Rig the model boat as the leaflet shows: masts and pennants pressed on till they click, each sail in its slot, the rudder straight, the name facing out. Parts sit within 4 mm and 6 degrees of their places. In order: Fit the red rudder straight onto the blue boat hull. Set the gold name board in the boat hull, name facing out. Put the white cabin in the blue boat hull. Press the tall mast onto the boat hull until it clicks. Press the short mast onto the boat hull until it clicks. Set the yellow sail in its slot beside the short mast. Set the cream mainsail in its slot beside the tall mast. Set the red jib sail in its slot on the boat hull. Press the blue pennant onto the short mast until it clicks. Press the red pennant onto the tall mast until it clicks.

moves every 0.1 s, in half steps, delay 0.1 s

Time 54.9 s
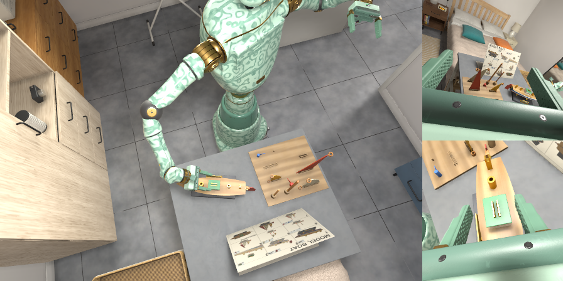C567 R487808321578562493492499400062e431728379 L650712449492513401404472504110e632757548

R500498500
hold
hold
B500498495
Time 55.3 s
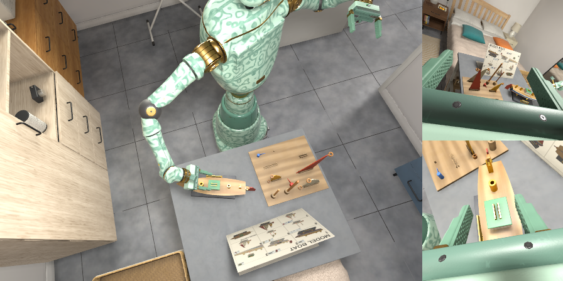C567 R487806321579562494493499400062e431726378 L650712449492513401404472504110e632757549

B501493484
B502486471
B503481459
B503476449
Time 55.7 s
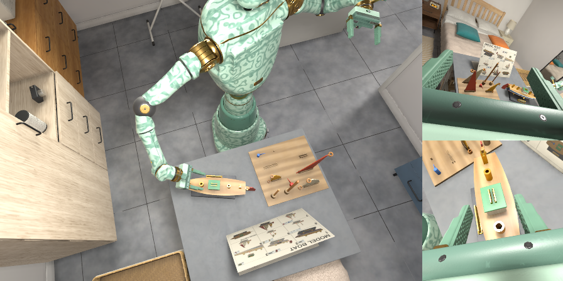C567 R475806321578562489486499401062e425726381 L645712438486513402405472510110e634757541

R498500500 B504472440
B504469432
B504466427
B504465426
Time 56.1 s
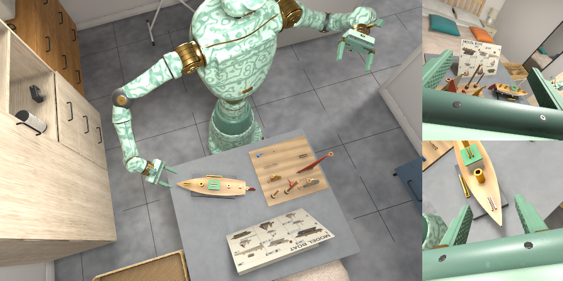C567 R437806325574562474468499405062e401726392 L627712407467513406408472528110e635757513

B504465426
B504466428
B503469433
B503472440
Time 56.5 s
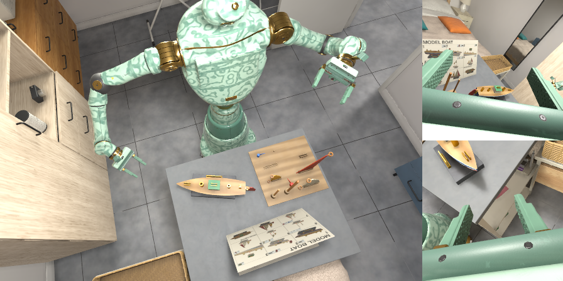C567 R395806338567562458448499415062e375726412 L598712377447513416417472548110e630757477

B503476450
B503482461
B502488473
B501493486
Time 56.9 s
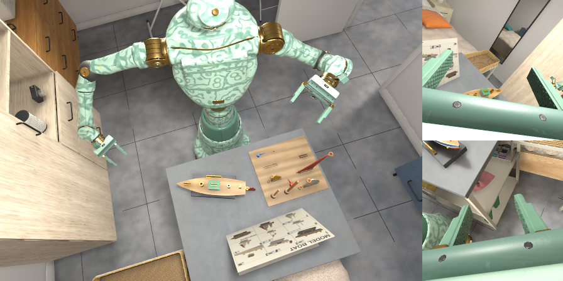C567 R370807352560561449436499423062e359726430 L577712361436513424424472559110e622757454

hold
hold
hold
hold
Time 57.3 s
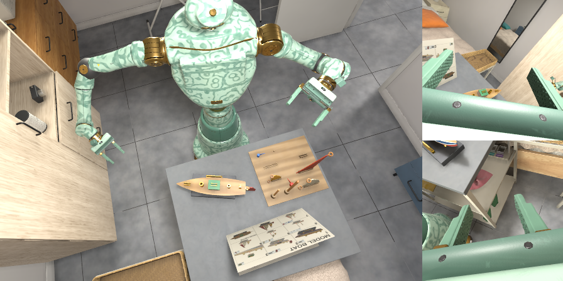C567 R368806354559562448435499424062e357726433 L575712360435513425425472560110e620757451

hold
hold
L502504500
L502520492504496496500
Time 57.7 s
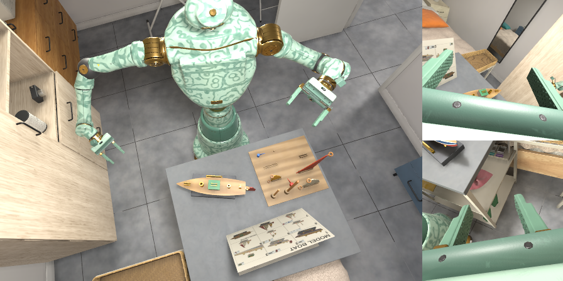C567 R368806353560562448435499424062e357726433 L575712360435513425425472560110e620757451

L504542484506492492500
L505568476510488490500
L509588470514486488500
L511598466514484484500
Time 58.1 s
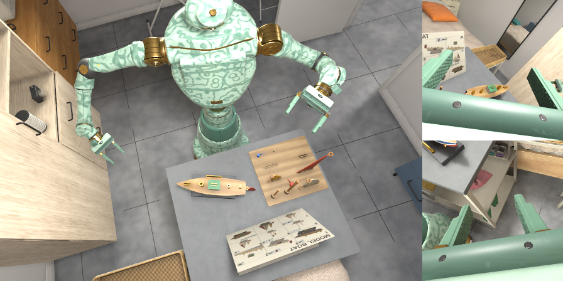C567 R368806353560562448435499424062e357726433 L576724356441522422420473553110e619757453

L511602464514482482476
L511602464516482484500
L511602464516482484465
L511602466516482482500
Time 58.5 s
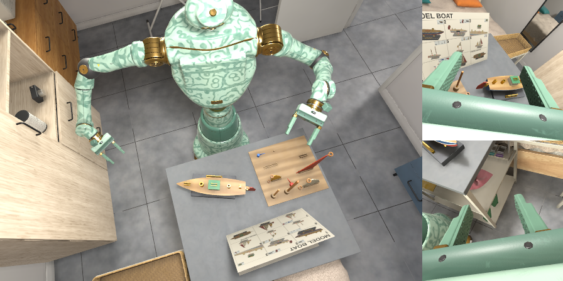C567 R368806353559562448435499424062e357726433 L578746348455537419411479540072e619757456

L511602466516482482480
L513600464516482484500e485522474
L513600462514484486500
L513598460512484486500
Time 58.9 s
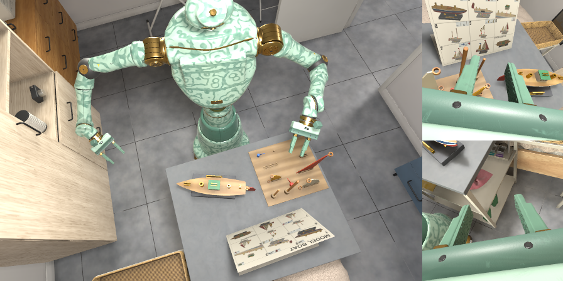C567 R368806353559562448435499424062e357726433 L581769340471551419404487527038e617760452

L513596458512486488500
L515594456512488490500
L515594454510488490500
L515588454508490490500
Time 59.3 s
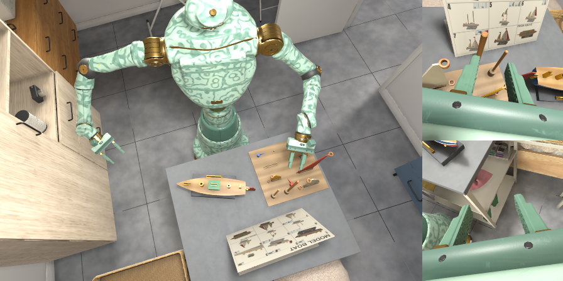C567 R368806353559562448435499424062e357726433 L584790331483560421402494517038e611767444

L513580456506492492500
L511564464504494496500
L507544476502496496500
L504522488
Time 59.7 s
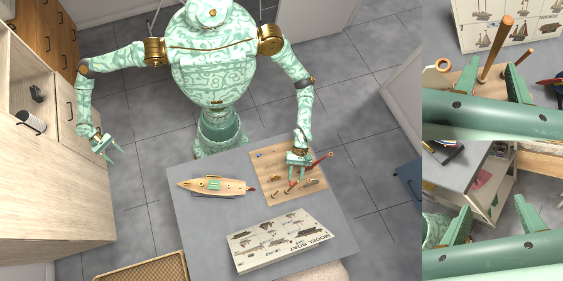C567 R368806353559562448435499424062e357726433 L586806322490563423401498512038e603773436

L502506496500498500500
hold
hold
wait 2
L496510492
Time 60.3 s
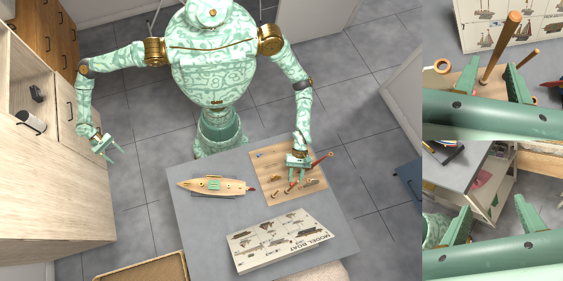C567 R368806353560562448435499424062e357726433 L586808321491564423401499511038e602774435

L494520482500500498500
L493524476
L495524476
L497522478
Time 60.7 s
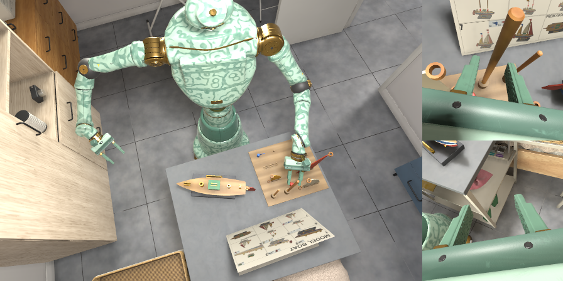C567 R368806353560562448435499424062e357726433 L585812318491564423401500511038e599775432

L500520480
L500512488
hold
hold
